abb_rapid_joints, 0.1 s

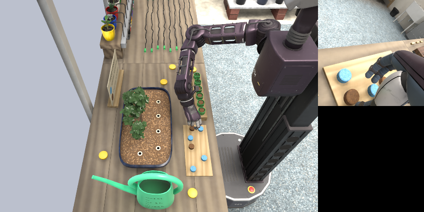R joints 75 23 -107 97 106 -45 -59, 365 51 70, 0 0 -100, -49 87 0, 40, tips 13 13 105, 20 65 105, 5 66 106, -8 34 55, -18 33 50. Torso joints 721. Base. Camera 533 684 1060, 0 -60 -80, -100 1 -1
MoveAbsJ [74.6,23.4,-106.7,97.4,105.5,-45.1,-59.1], vmax, fine, tool0;
g_MoveTo 39.8;
Set_thumb [12.6,12.9,104.7];
Set_index [20.4,64.9,105.0];
Set_middle [5.2,65.7,105.6];
Set_ring [-8.4,33.9,55.5];
Set_little [-18.2,32.9,50.1];
Set_torso [720.8];
Set_base [0.0,0.0,0.0];

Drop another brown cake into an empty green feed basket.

MoveAbsJ [74.4,23.0,-108.2,96.4,106.2,-43.8,-60.5], vmax, fine, tool0;
g_MoveTo 40.2;
Set_thumb [12.7,13.0,104.8];
Set_index [20.4,65.0,105.0];
Set_middle [5.2,65.6,105.6];
Set_ring [-8.4,33.9,55.0];
Set_little [-18.0,32.9,50.2];
Set_base [0.0,0.2,0.0];
